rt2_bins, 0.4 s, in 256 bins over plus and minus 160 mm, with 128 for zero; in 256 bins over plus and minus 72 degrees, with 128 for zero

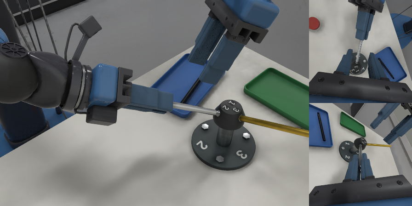R 651 64 136, 41 81 -43, 66 5 75, 9. L 676 125 194, -15 -40 -91, -90 44 -4, 40. Camera 929 -186 498, -55 46 -70, 64 77 0

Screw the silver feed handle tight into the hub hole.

0 128 128 128 154 201 100 237 128 128 128 128 128 128 146
